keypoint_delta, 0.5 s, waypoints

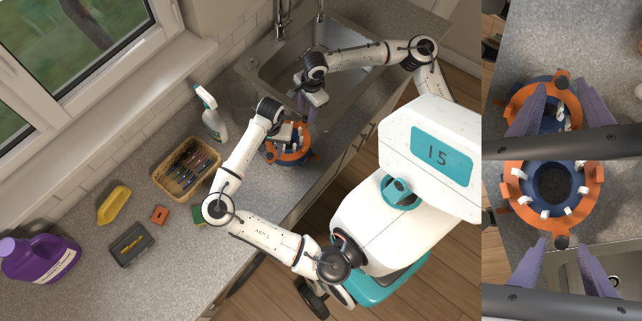R 150 1067 666, 0 100 0, -50 -1 86, 50. L 19 1067 521, 0 100 0, -98 0 20, 50. Base. Camera 1211, -7 91 42, 100 8 0

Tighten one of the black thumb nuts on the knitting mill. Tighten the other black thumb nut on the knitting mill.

R537429498524500521478500478 L505429463501500467500500530 B500500500
